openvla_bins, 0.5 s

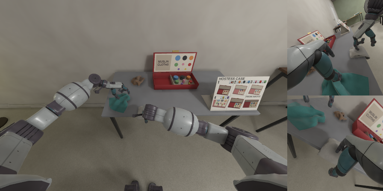R 21 173 797, 1 71 71, 0 -71 71, 49, tips 21 10 153, 22 105 154, 8 54 93. L -176 -4 833, 34 65 68, -89 46 1, 53, tips 22 -8 153, 22 -108 155, 9 -54 93. Base. Head 0 48. Camera 733, 0 -67 -74

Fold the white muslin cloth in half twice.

128 129 128 128 128 128 106 128 128 128 128 129 129 128 128 128 128 128 128 128 128 128 114 128 128 128 128 128 128 128 128 128 128 128 128 128 128
